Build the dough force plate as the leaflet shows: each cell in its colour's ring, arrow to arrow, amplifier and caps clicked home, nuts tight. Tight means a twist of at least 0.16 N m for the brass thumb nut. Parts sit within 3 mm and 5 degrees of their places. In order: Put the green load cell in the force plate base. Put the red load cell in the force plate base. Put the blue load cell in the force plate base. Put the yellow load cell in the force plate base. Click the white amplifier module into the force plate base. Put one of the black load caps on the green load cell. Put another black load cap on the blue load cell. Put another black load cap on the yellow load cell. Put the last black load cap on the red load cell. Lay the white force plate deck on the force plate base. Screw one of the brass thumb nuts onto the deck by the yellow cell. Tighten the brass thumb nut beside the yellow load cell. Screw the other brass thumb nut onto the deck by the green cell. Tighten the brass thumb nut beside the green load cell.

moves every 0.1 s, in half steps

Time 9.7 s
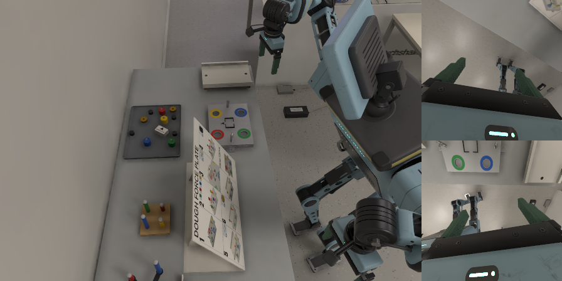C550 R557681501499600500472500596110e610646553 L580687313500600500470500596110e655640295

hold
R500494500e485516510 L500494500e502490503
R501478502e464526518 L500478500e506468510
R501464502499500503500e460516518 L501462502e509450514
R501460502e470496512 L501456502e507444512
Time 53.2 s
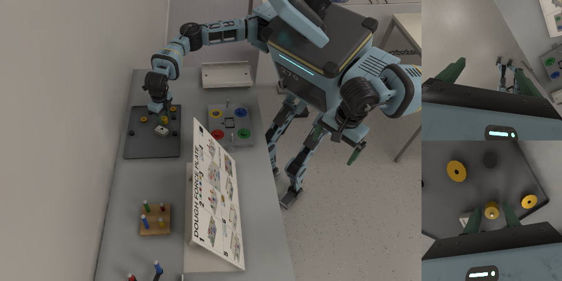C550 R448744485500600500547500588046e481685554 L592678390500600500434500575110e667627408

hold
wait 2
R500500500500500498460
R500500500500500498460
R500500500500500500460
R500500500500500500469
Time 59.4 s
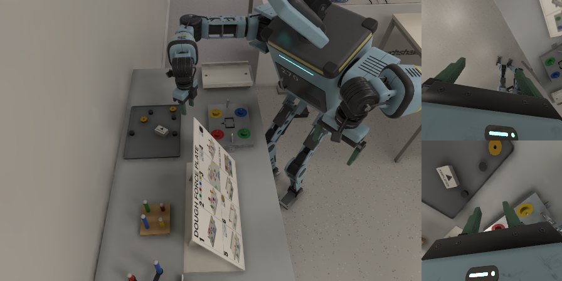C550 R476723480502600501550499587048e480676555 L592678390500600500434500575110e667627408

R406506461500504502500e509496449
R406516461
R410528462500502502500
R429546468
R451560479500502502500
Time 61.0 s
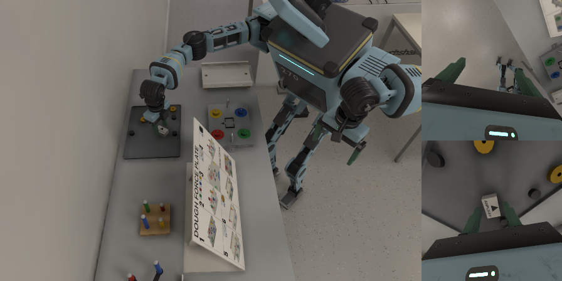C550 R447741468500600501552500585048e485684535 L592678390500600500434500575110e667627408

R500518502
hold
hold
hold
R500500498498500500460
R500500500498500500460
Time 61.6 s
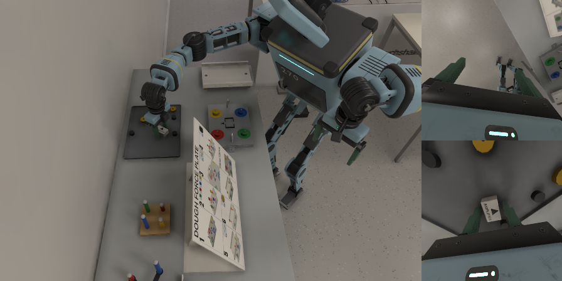C550 R447743468500600500552500585047e485685536 L593678390500600500434500575110e667627408

R500500500500500500460
R500500500500500500467
hold
hold
R500488500
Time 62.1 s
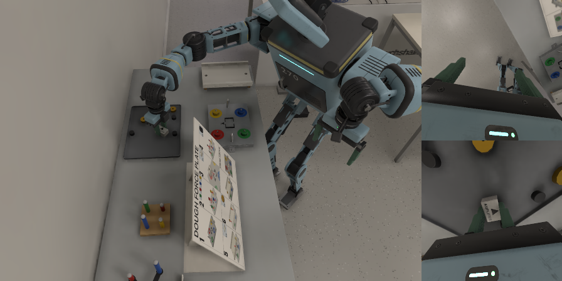C550 R447743469500600500552500585031e485685536 L592678390500600500434500575110e667627408

R500466500
R500448500500494500500
R502444500502482500500
R504444501502472500500
R510446500500466500500
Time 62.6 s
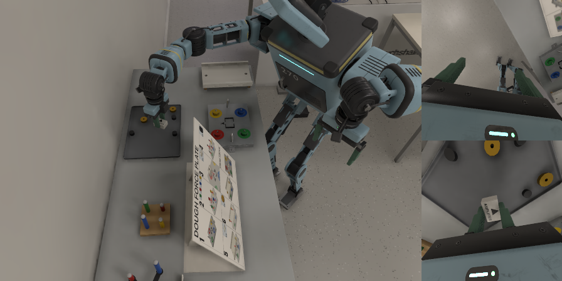C550 R448729469500600500539500592031e485679536 L592678390500600500434500575110e667627408

R518450502500462500500
R528456504500462500500
R540464505500462498500
R548476506500462498500
R552488507500464500500
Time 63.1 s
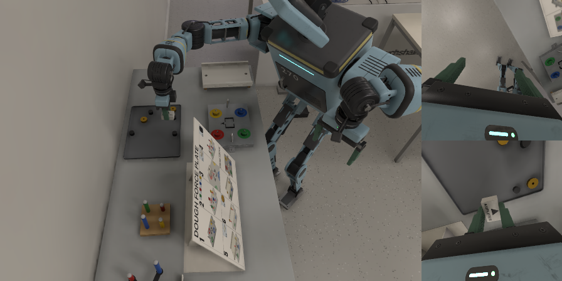C550 R458720470500600500504500600031e483674541 L593678390500600500434500575110e667627408

R554496508500464500500
R554498506500462500500
R554500508500462498500
R556500508500462498500
R554500508500462500500
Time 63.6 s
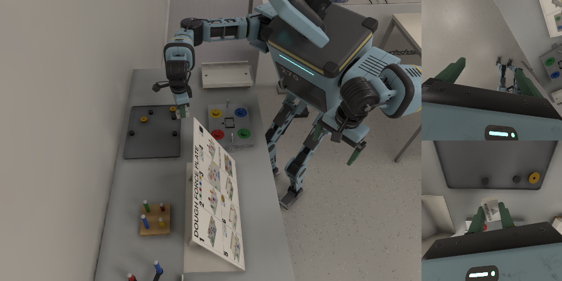C550 R473720471500600500468500595031e482675547 L592678390500600500434500575110e667627408

R554498506500464500500
R554500506500464498500
R554500508500462498500
R554500508500462500500e499496504
R556498508500462500500e500496502
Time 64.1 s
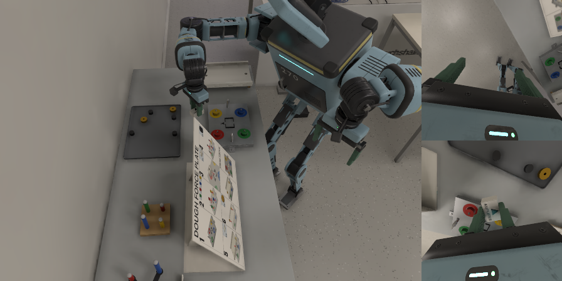C550 R487720473500600500437500578031e481675549 L592678390500600500434500575110e667627408

R556498506500462500500e500498498
R554500506500462500500e501500496
R554502506500464498500e501498496
R554502508500464498500
R554500508500462500500
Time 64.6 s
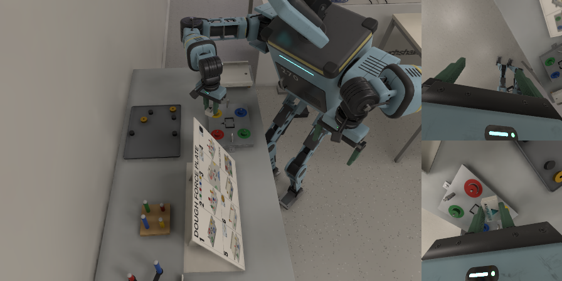C550 R502720475500600500414500551031e481674548 L592678390500600500434500575110e667627408

R554504506500462500500
R554508506500462500500
R552514505500462500500
R548522506500464498500
R542532505500464498500
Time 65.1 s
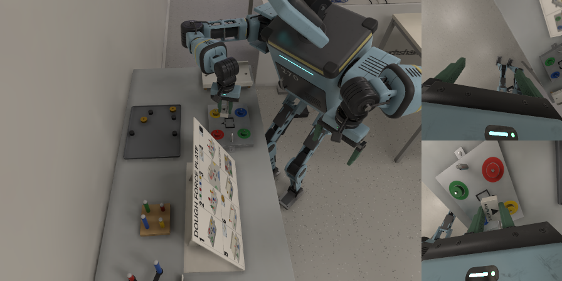C550 R516724476500600500402500518031e482676545 L593678390500600500434500575110e667627408

R532540505500462500500
R520540502498468500500
R510532500498480500500
R504518501500490500500
hold
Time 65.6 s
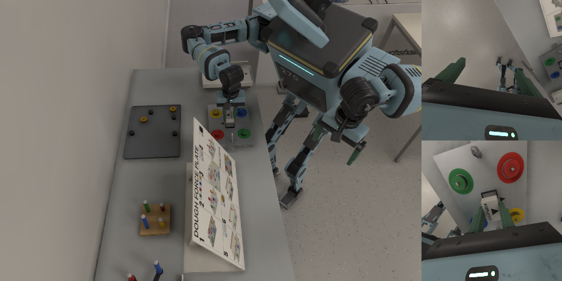C550 R520732477500600500400500497031e482682544 L592678390500600500434500575110e667627408

hold
R500500500500500500500
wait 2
R500516500
R502528500500498500500
R502528500
R500518500
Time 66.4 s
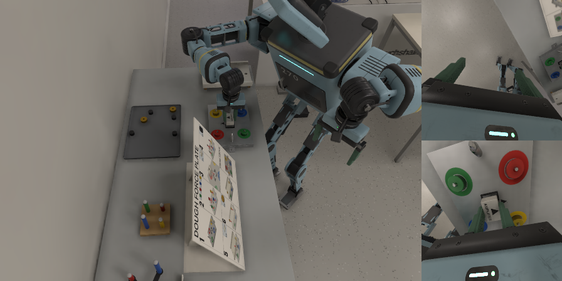C550 R520736477500600500400500496031e482684544 L592678390500600500434500575110e667627408

R500514500
R500512500e500500500
R500508500e500496500
hold
R500502500
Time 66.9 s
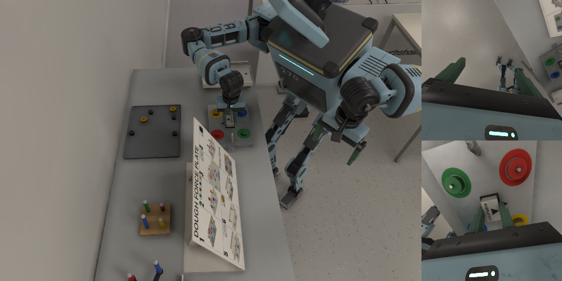C550 R520739477500600500400500495031e482684544 L593678390500600500434500575110e667627408

hold
R500504500
R500508500
R500514500
R500518500
R500522500
R500522500
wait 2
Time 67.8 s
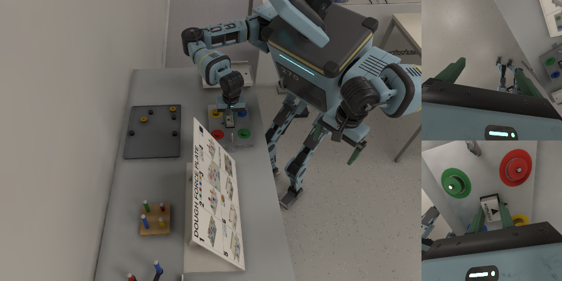C550 R520740477499600500400499495031e483685543 L593678390500600500434500575110e667627408

R500516502
R500510502
R500504502
R500500500
R500496500
R500494500
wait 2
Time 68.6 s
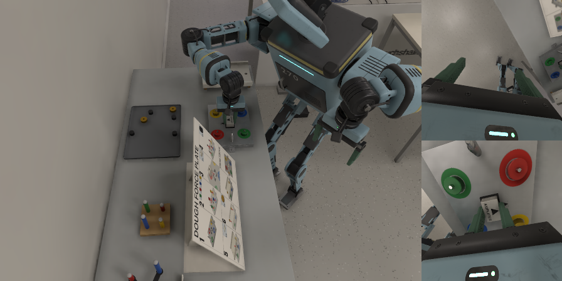C550 R520740477500600500400500495031e482685543 L592678390500600500434500575110e667627408

R500496500
R500500500500500500514
hold
hold
hold
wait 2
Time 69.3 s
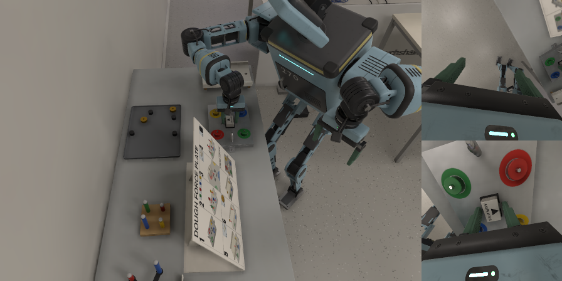C550 R520739477499600500400499495045e483685543 L592678390500600500434500575110e667627408

R500478502
R498456502500504500492
R492444498500516500500
R482444496500528500500
R467454493500536498500
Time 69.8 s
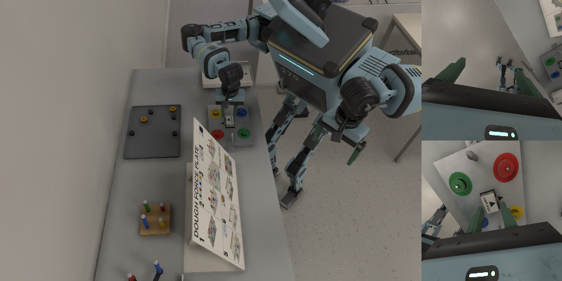C550 R519728476499600500400499507037e482679544 L593678390500600500434500575110e667627408

R453466492500538498500
R445480490500538500500
R439490487502538500500
R437498486502538500500
R437500486500538500500e498494508
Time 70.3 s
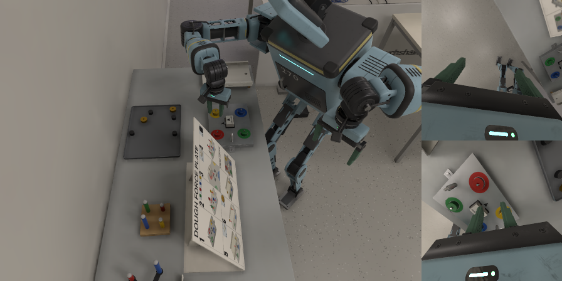C550 R504723473500600500409500542037e482677547 L593678390500600500434500575110e667627408

R439502489500538502500e499494506
R439500489500538502500e500498500
R439500489500538500500e500500498
R437502486500538500500e501500494
R437502486500538500500e502498492
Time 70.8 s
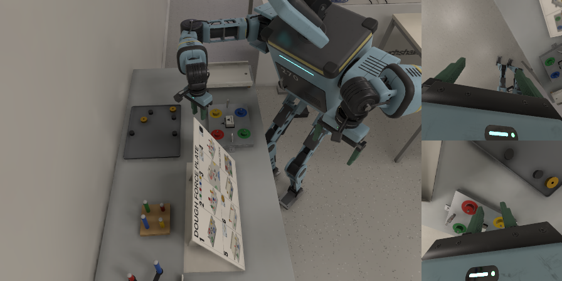C550 R487723470500600500430500571037e482676547 L592678390500600500434500575110e667627408

R439502487500538500500
R437504488500538502500
R439508489500536502500
R441514487500536500500
R443522488500538500500
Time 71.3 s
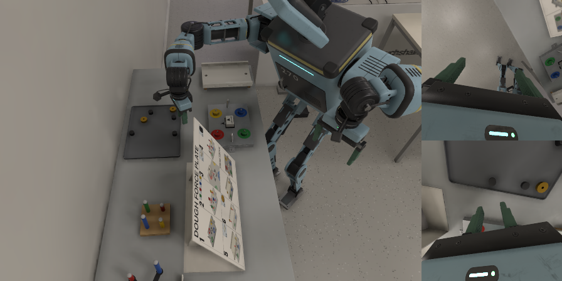C550 R472724468500600500456500590037e483677543 L592678390500600500434500575110e667627408

R451536489500538502500
R463544492500536502500
R479540495500528500500
R492530498500520500500
R498516500
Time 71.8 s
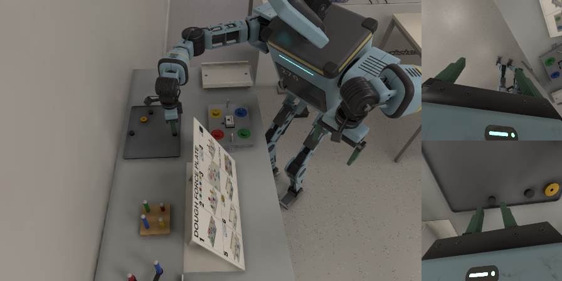C550 R461734466500600500487500599037e484681539 L592678390500600500434500575110e667627408

hold
hold
hold
hold
R500520500500502500500
R498540500
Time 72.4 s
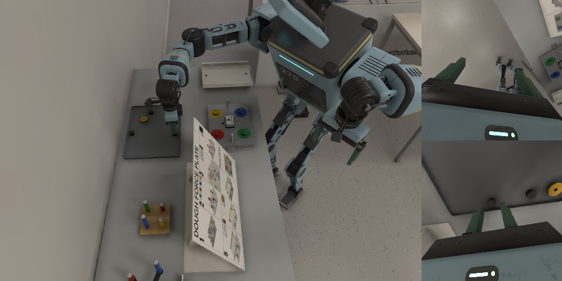C550 R461738466500600500489500599037e484682539 L593678390500600500434500575110e667627408

R498550500
R500542500
R500526500
R500508500
hold
hold
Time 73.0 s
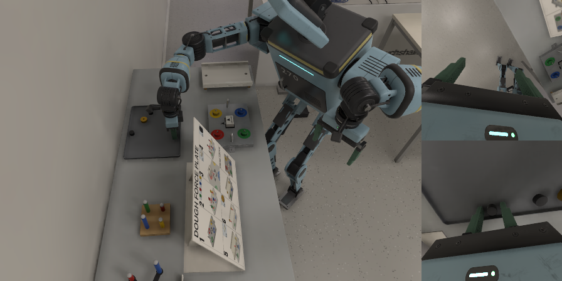C550 R461745466500600500489500599037e484687539 L593678390500600500434500575110e667627408

hold
R500500500498500500463
hold
hold
R500500500
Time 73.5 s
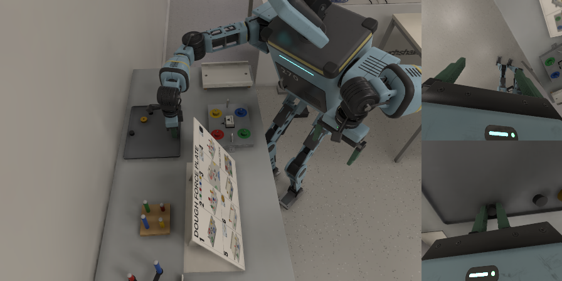C550 R461745466500600499489501599020e484687539 L592678390500600500434500575110e667627408

R500488500
R500468500
R502442500
R506418501502500500500
R525412499
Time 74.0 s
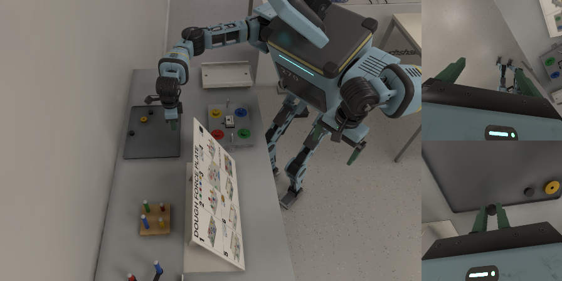C550 R462731466500600500489500599020e483681540 L592678390500600500434500575110e667627408

R554424497
R579450497
R595476496e499486504
R603494496e500492500
R606500494e502498490
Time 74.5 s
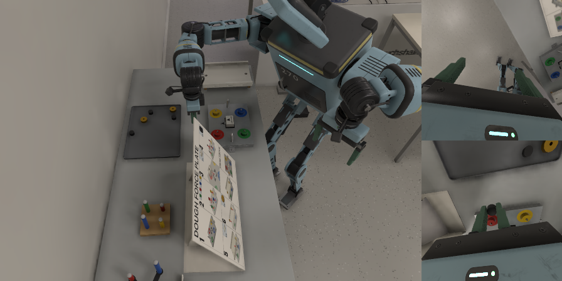C550 R486722464499600500489500599020e483675541 L593678390500600500434500575110e667627408

R604500494e505498485
R604500494
R606500494
R605504496
R604502494
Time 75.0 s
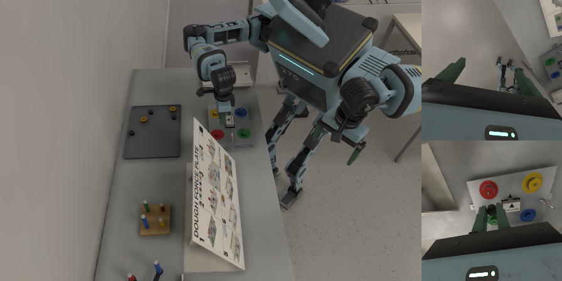C550 R514722463499600500489500599020e485675535 L592678390500600500434500575110e667627408

R604506494
R595518496
R577534496
R552538497
R525528497
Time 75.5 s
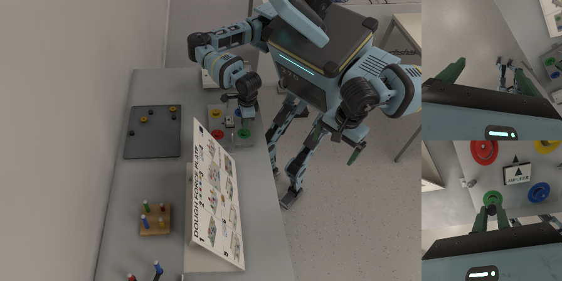C550 R535729461500600500489500599020e490678524 L593678390500600500434500575110e667627408

R508516500
hold
R498502500
hold
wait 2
R498514502
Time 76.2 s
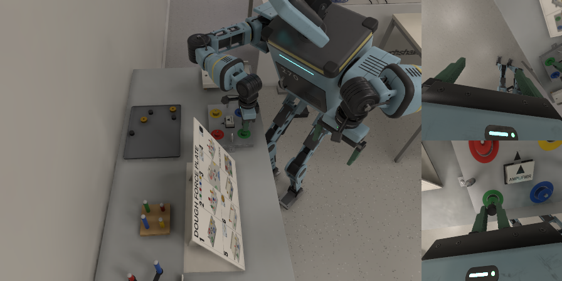C550 R535731461500600500489500599020e490679524 L592678390500600500434500575110e667627408

R497526505
R499526504e497508503
R500520502e500504500
R500516500
R500512500
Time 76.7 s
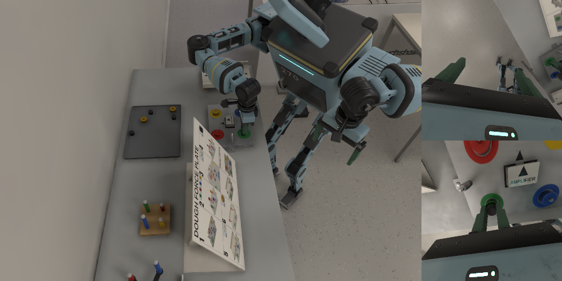C550 R535736462500600500489500599020e490682524 L593678390500600500434500575110e667627408

R500508500
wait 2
R500510500
R500514500
R500518500
R500522500
hold
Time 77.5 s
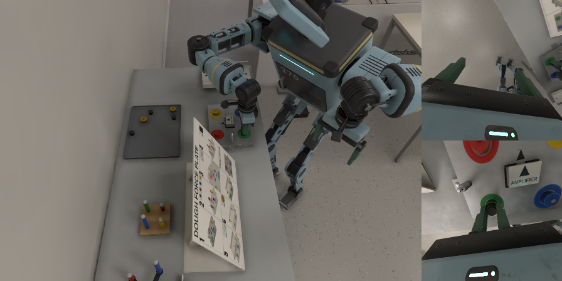C550 R535738462500600499489500599021e490682524 L593678390500600500434500575110e667627408

hold
R500508500
R500496500
R500492500
R500488500
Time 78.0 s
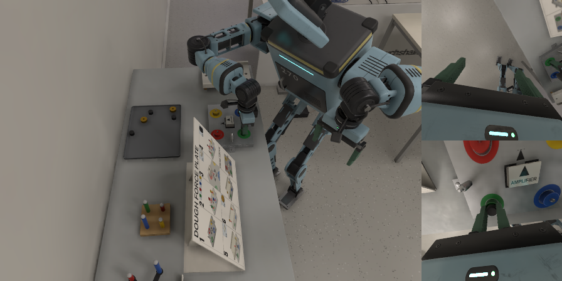C550 R535737462500600500489500599020e490682524 L592678390500600500434500575110e667627408

hold
hold
hold
R500506500
R500510500500500498514
R500508500
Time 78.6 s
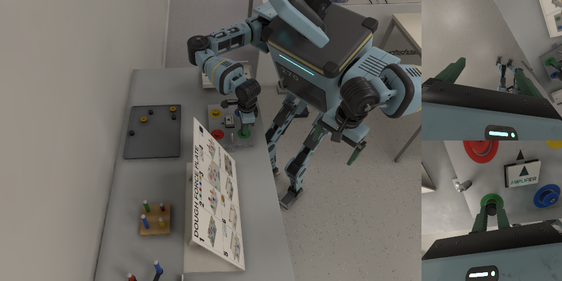C550 R535737462500600500489500599024e490682524 L593678390500600500434500575110e667627408

hold
hold
hold
hold
R500478500
R496456501500500502503
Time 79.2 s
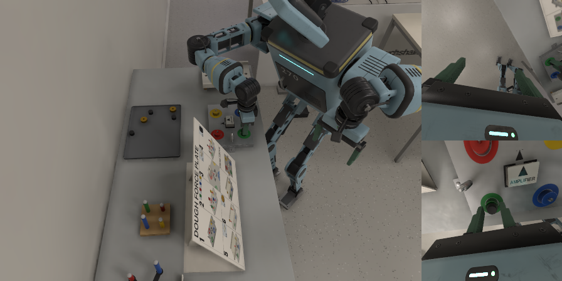C550 R534734462500600500489500599035e490682525 L592678390500600500434500575110e667627408

R476438509
R451436518
R425456526
R407482531
R401496534
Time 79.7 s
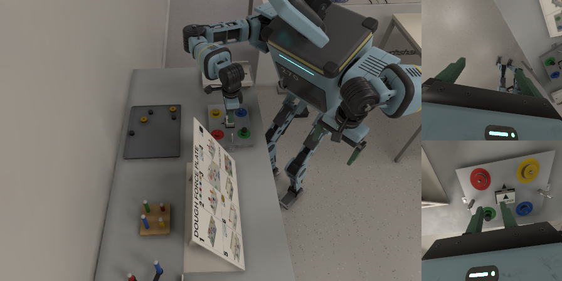C550 R517723468500600500489500599037e485676536 L592678390500600500434500575110e667627408

R400500535e479498569
R400502535e484496562
R400500535
R401500534
R400502535
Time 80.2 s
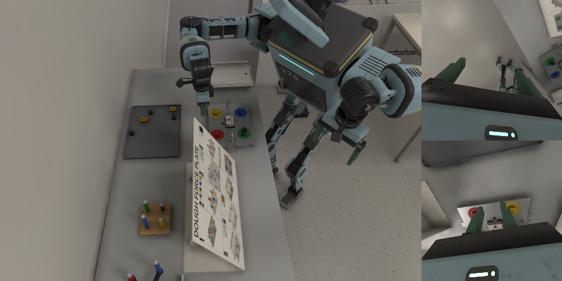C550 R490723478500600500489500599037e481676553 L592678390500600500434500575110e667627408

R400502535
R401504534
R403512532
R407522533
R427540527
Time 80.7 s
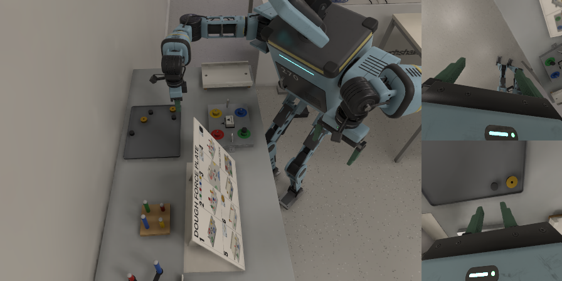C550 R464727487501600500489500599037e480678562 L592678390500600500434500575110e667627408

R447554519
R474546509
R491528502
R498510500
R500504500
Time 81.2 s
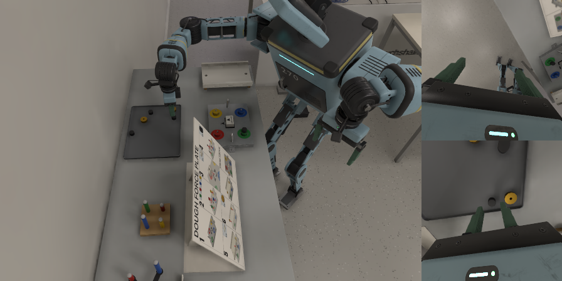C550 R458735489500600500489500599037e480682563 L593678390500600500434500575110e667627408

hold
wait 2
R502520498e500500500
R502540498
R502548500
R502544500
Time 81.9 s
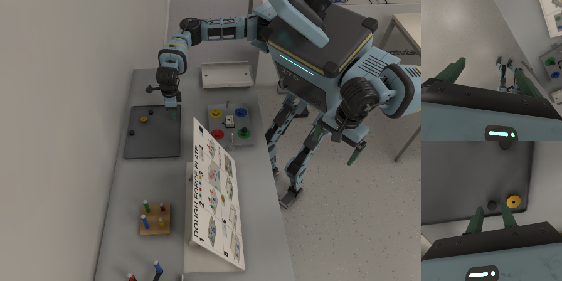C550 R459742489500600500489500599037e480684563 L593678390500600500434500575110e667627408

R500526500
hold
R500500500
hold
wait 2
R500500500500500500463
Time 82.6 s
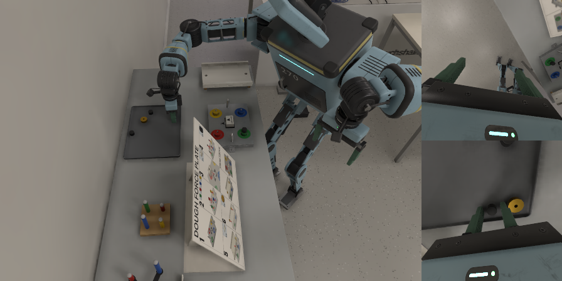C550 R459746489500600500489500599037e480686563 L592678390500600500434500575110e667627408

hold
hold
hold
hold
hold
R500488500
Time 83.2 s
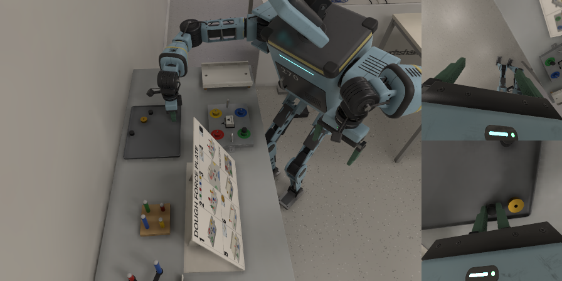C550 R459746489500600500489500599020e480686563 L592678390500600500434500575110e667627408

R500468500
R502440500
R506416501
R526412502
R554426504
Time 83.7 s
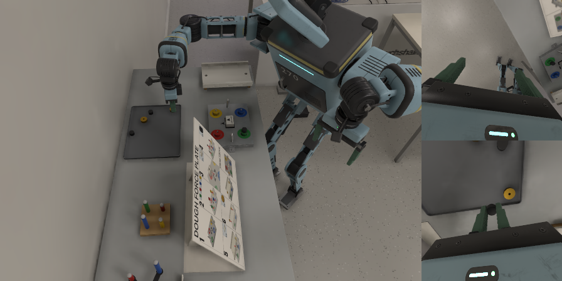C550 R461729489500600500489500599020e480679564 L592678390500600500434500575110e667627408

R581450505
R597476507
R603494506e500494508
R605500507e500494500
R607500505e500496492
